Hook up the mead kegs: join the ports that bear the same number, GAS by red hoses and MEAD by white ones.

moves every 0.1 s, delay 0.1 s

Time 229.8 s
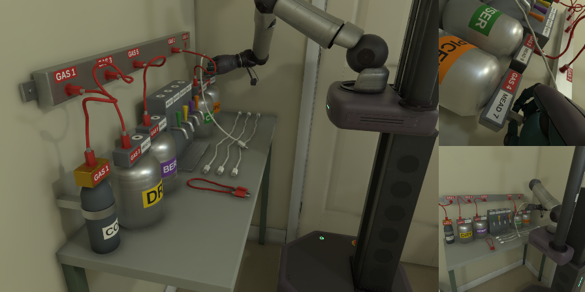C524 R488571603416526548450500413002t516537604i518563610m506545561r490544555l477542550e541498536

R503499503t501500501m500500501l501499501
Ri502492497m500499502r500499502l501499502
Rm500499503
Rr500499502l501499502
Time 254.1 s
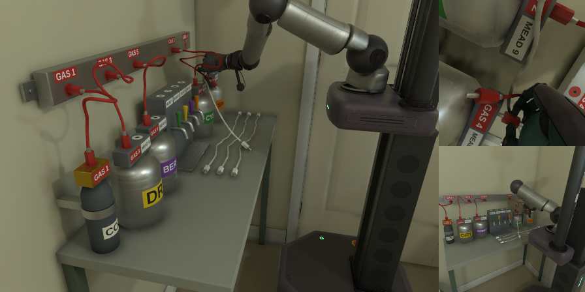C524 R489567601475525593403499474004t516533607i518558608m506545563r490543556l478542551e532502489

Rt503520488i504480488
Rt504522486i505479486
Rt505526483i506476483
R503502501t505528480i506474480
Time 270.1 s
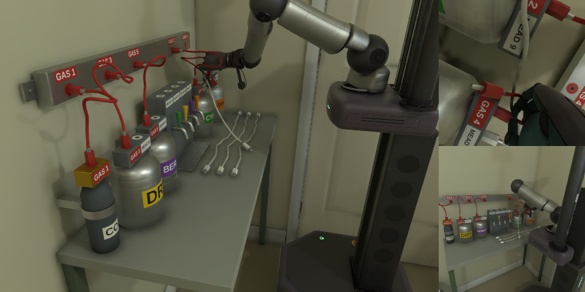C524 R490566602474525593404499473000t516539605i519554607m507545563r490542556l478542551e532501490

R504507500t504520487i505477484m500501499
R503504500t504516490i504481488l500500499
R503503501t503512493i503484491
R503502501t503510495i503486493
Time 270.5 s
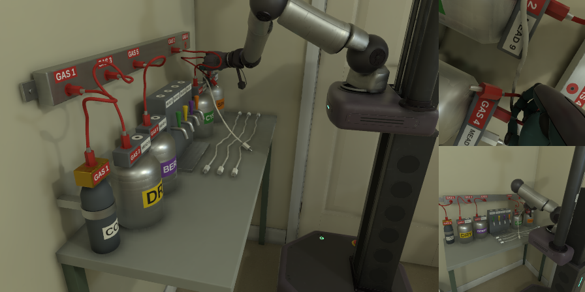C524 R490566602474526593404499473000t516538605i519554608m506546562r490543555l478542550e533500490

R502502501t502509495i502488493
R502501501t502508496i502489494m500500501l500500501
R501501501
R501501500t502507497i501490495
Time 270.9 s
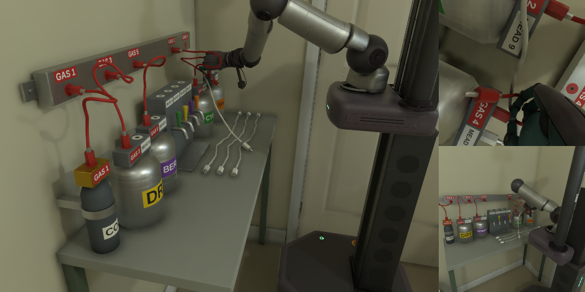C524 R490565602474526593404500473000t517537606i520554609m506546562r490543555l478542550e533500490

R501500500l501500500
Ri499491495
hold
Rt499507497
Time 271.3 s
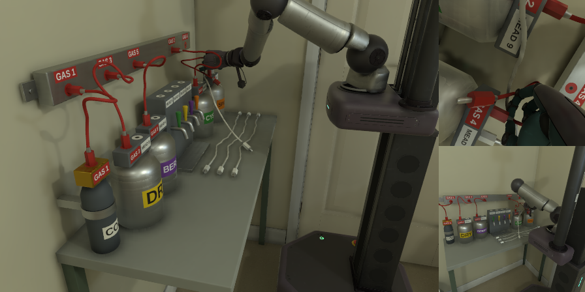C524 R490565602474526593404500474000t519536606i522554609m506546563r490543555l478542551e533500489

hold
R501501501
hold
hold
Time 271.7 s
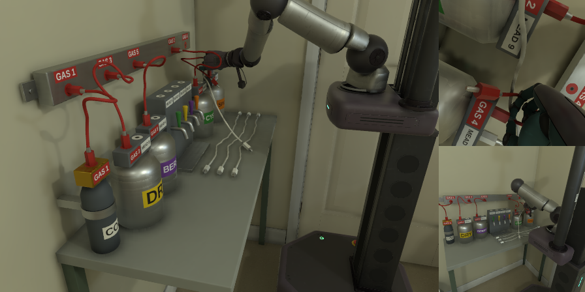C524 R490565602474526593404500473000t518536606i520554609m506546563r490543555l478542551e533500489

hold
hold
Rt500503498i500495496m500499503r500499502l500499501
Rt500497501i499503498m500499506r500499504l501498505
Rt500494501i498510499m500498508r500498508l501498508
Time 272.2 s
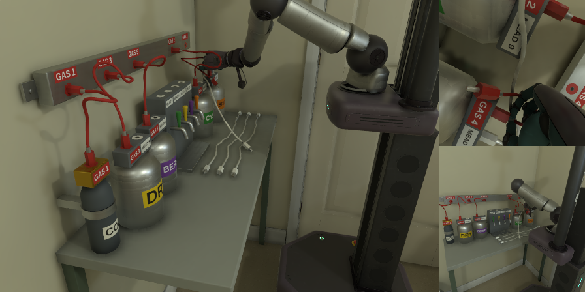C524 R490565602474526593404500473000t518536606i520554609m506545564r490542557l478541551e533500489

Rt500493502i498510499m500500506r500499505
R501499500t500495500i498509500m500500505l500499504
Rt500498499i499506500m500500504r500500502
Rt500500499i499504500m500500502
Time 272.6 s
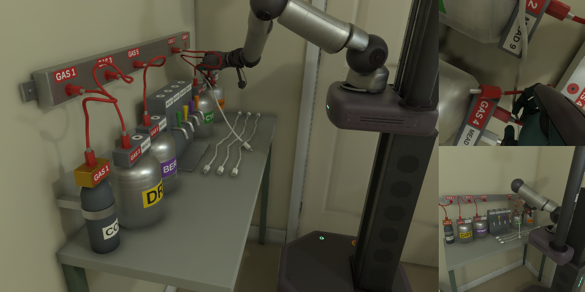C524 R490565602474526593404500473011t517529607i517565607m507544573r490541563l479539559e533500490

Rm500500501r500500502
Ri499500500r500500502
R501499500
R501498499i500499501r500499501
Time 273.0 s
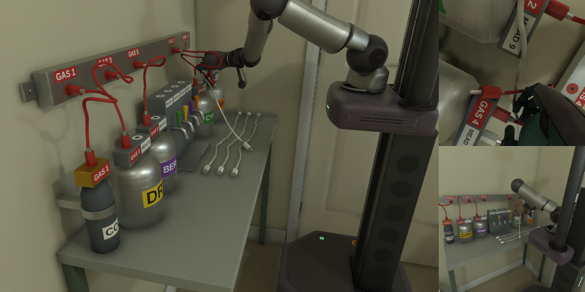C524 R490565602474526593404500473011t517529606i517567607m507544574r490541565l478539559e533500489

R502498497i500499501
R505496490i500499500
R507494482499499500500i500499500
R510490474497497498500i500499500
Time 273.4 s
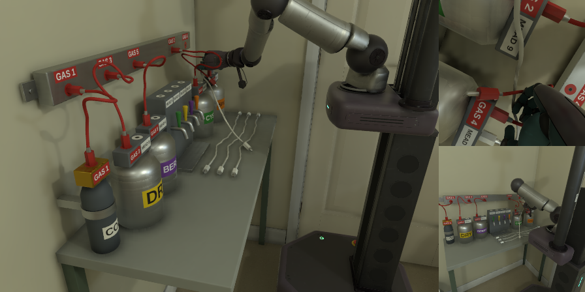C524 R491565600474526593404500473011t518529607i517566608m507544574r490540566l478539559e534499489

R512488470494493496500i500499500
R513486470490489493500i500499500
R514485471487486491500
R514485473485484490500e537448516
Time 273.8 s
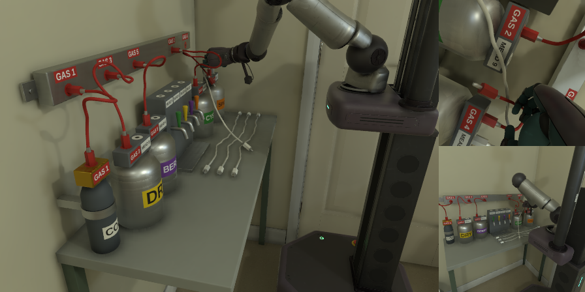C524 R493561591468533589406502466010t517529606i517565608m507544574r490540566l478539559e539491485

R514485475485483489500
R512487479485482489500
R509490484485483488500
R506494492484483487500
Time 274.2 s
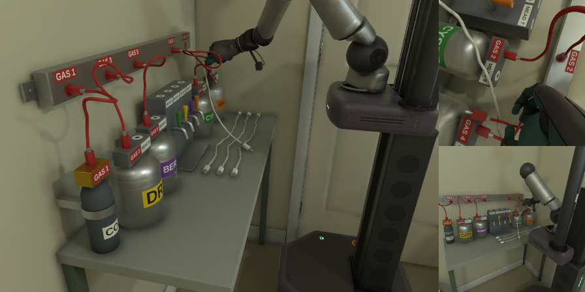C524 R496558583458550576414506449010t517529606i517565608m507544574r490540566l478539559e550475490

R504499498484484486500
R503502503485484486500
R502504505485484485500
R501506507485484485500
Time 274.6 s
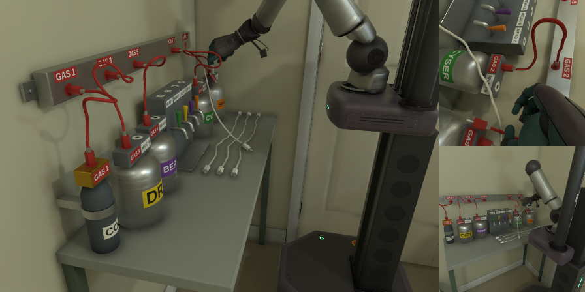C524 R497558581454567559425507434010t517529606i517565608m507544574r490540566l478539559e555470498

R501508508486484484500
R501510510487484484500
R501513511487483484500
R501514512488484484500
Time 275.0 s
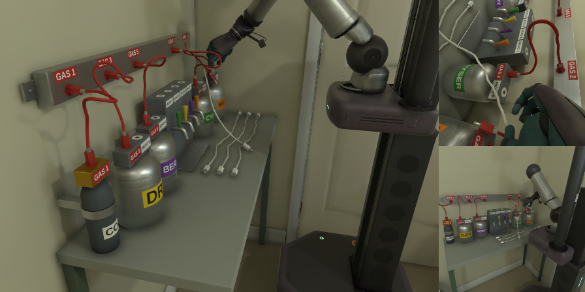C524 R496561583458581540439507421010t517529606i517565608m507544574r490540566l478539559e550475508

R501515512488484485500
R501513510490487487500
R501510508493490490500
R501506505496494494500
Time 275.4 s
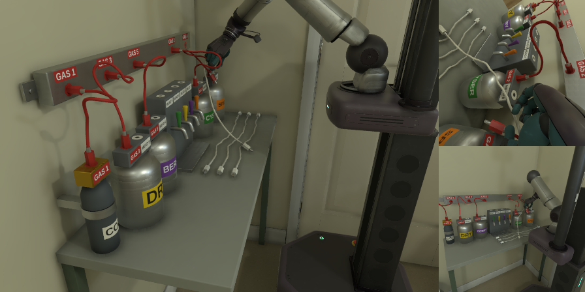C524 R497566586466591523453505412010t517529606i517565608m507544574r490540566l478539559e545483520

hold
R501500500
hold
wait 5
R501495498503505504500t500496500i500504500
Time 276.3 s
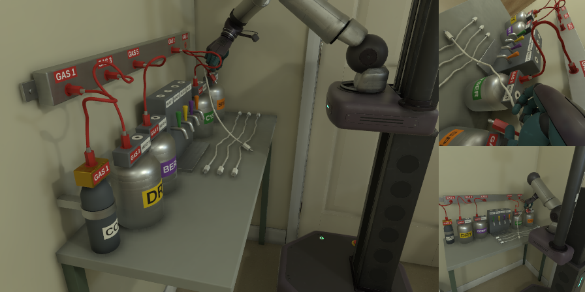C524 R497567586469593519457504410010t517529606i517565608m507544574r490540566l478539559e543487523

R501491497507510507500
R501487497509513509500
R500487496509514508500
R500490498507510506500
